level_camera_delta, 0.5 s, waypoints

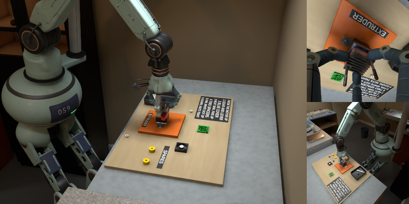R 15 632 1059, 3 100 5, 27 -6 96, 41, tips 0 -26 134, 27 13 133, -27 13 133. Base. Camera 717, -1 49 87, 100 3 0

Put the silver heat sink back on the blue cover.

R500492501500500500515t500491503i506504504m494504504 B500500500
